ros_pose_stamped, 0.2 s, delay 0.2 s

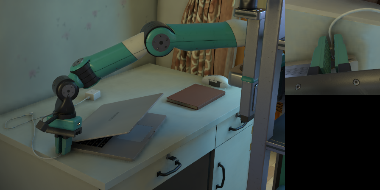R 604 431 17, -4 15 -99, 94 33 1, 10. Camera -382 1295 690, 58 -73 -36, -78 -62 1
pose: {position: {x: 0.6039, y: 0.4308, z: 0.0172}, orientation: {x: -0.576, y: -0.814, z: -0.048, w: 0.059}}
gripper: {position: 0.0103}

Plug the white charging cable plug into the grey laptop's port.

pose: {position: {x: 0.6074, y: 0.4205, z: 0.0116}, orientation: {x: -0.579, y: -0.812, z: -0.043, w: 0.058}}
gripper: {position: 0.0052}
